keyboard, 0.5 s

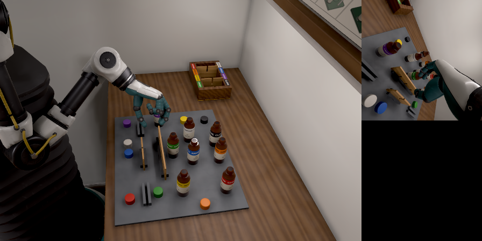R -66 604 659, 15 89 -44, 96 -1 29, 36, tips 15 21 124, 23 72 125, 6 72 125, -10 40 66, -21 39 59. Base. Camera 735, 2 67 74, 100 -3 0

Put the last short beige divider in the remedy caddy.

> a27 f2 s23 e6
